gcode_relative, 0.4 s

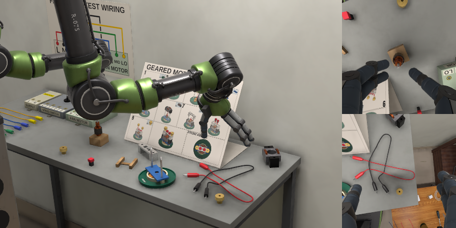R 494 -311 183, 33 -7 -94, 19 -97 14, 126, tips 0 -75 146, 12 74 147, -12 74 147. L 426 237 120, 0 -1 -100, 19 98 -1, 34, tips 0 26 146, 12 -25 147, -12 -25 146. Base. Camera -538 -1267 855, 60 69 -39, 74 -67 -4

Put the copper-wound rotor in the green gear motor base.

T2 G91 G1 X-0.1 Y-0.3 Z-25.1 A0.0 B0.0 C0.0 S33.8
